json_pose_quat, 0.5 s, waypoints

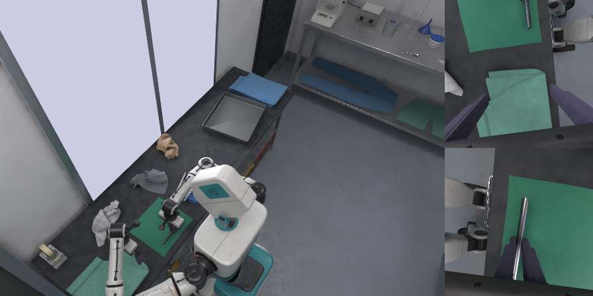R 348 60 37, -1 0 -100, 100 4 -1, 13. L 393 310 167, 0 0 -100, -100 -5 0, 128. Base. Camera -202 532 1639, 33 -53 -78, -81 -58 6
{"right": {"position": [0.348, 0.060, 0.037], "rotation": [0.003, -0.692, -0.722, 0.000], "gripper": 0.013}, "left": {"position": [0.393, 0.310, 0.167], "rotation": [0.000, 0.723, -0.691, 0.002], "gripper": 0.128}, "base": [0.000, 0.000, 0.000]}

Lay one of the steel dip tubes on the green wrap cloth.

{"right": {"position": [0.347, 0.065, 0.021], "rotation": [0.003, -0.691, -0.723, -0.002], "gripper": 0.008}, "left": {"position": [0.392, 0.309, 0.169], "rotation": [-0.004, 0.719, -0.695, 0.005]}}
